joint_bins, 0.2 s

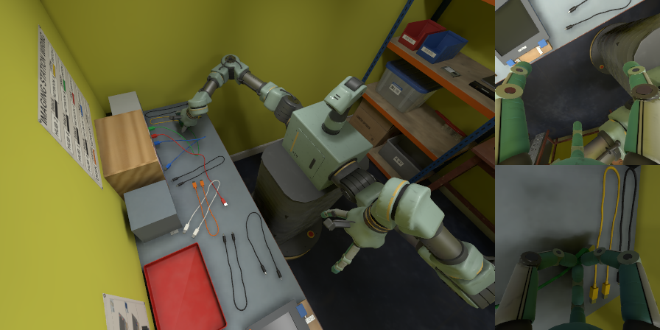R joints 109 78 -117 116 -157 107 -49, 436 -540 821, 24 -49 -84, -59 -76 27, 8, tips 0 -10 132, 13 7 131, -9 6 132. L joints 155 63 -103 114 -114 160 -101, 270 334 1126, 0 0 -100, 0 -100 0, 142, tips 0 82 147, 71 -41 147, -71 -41 147. Torso joints 221. Base. Camera 629 328 1714, -34 -45 -82, -86 49 9

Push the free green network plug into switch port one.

134 128 130 128 129 135 121 10 128 128 128 128 128 128 128 128 128 128 128 128 128 128 128 128 255 128 128 128 128 128 128 128 128 128 128 128 128 128
